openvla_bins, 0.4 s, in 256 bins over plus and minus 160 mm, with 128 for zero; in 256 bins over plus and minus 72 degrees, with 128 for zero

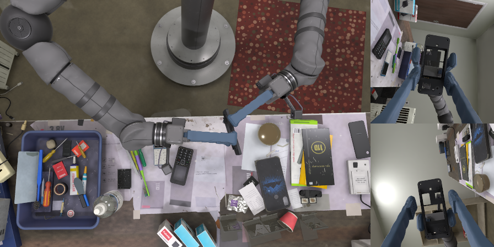R 113 41 704, 100 7 0, -1 11 99, 68. L 127 -8 710, -81 58 -8, 1 -13 -99, 50. Camera 901, 1 -12 -99

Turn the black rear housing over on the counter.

98 137 133 126 127 128 139 154 122 136 129 140 129 57
